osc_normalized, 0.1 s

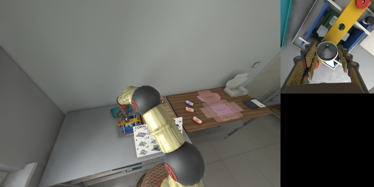R 578 274 996, 0 0 -100, -70 -71 0, 47. Base. Camera 61 187 1833, 71 -8 -70, -10 -99 0

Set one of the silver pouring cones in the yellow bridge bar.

[0.001, 0.002, -0.015, 0.000, 0.000, 0.000, 0.43, 0.000, 0.000, 0.000]
